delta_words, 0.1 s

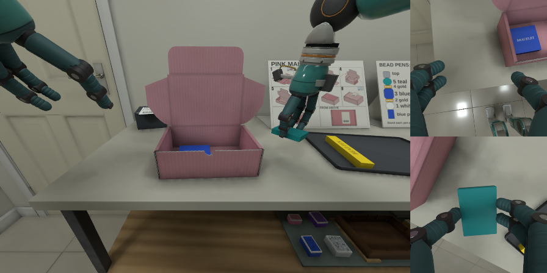R 217 137 346, -3 99 11, 79 -4 61, 44, tips 0 -31 145, 12 30 147, -12 31 146. L -210 43 234, 9 84 53, 98 0 -18, 90, tips 0 54 146, 12 -53 146, -12 -53 147. Base. Head 0 25. Camera 1052, 0 42 91, 100 0 0

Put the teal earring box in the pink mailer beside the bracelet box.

R left 2 up 19 near 21 ccw 8 close 14t500513497i500490498m500489498 L right 0 open 1t500500500i500500500m500500500 B500500500
